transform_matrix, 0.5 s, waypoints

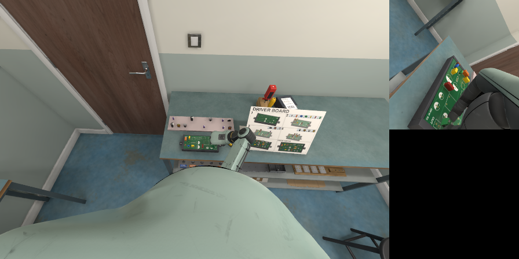R 574 -13 66, 35 6 -93, -11 99 2, 0, tips 19 42 148, 22 68 150, 8 54 76, -13 51 68. Base. Camera 98 16 936, 52 12 -84, 23 -97 0
matrix: -0.931 -0.107 0.350 0.574 -0.092 0.994 0.059 -0.013 -0.354 0.023 -0.935 0.066; gripper: 0.000; thumb: 0.019 0.042 0.148; index: 0.022 0.068 0.150; middle: 0.008 0.054 0.076; ring: -0.013 0.051 0.068
base: 0.000 0.000 0.000

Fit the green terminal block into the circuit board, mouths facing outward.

matrix: -0.934 -0.114 0.339 0.572 -0.100 0.993 0.060 -0.014 -0.344 0.022 -0.939 0.058; thumb: 0.020 0.049 0.146; index: 0.023 0.060 0.147; middle: 0.008 0.053 0.076
base: 0.000 0.000 0.001
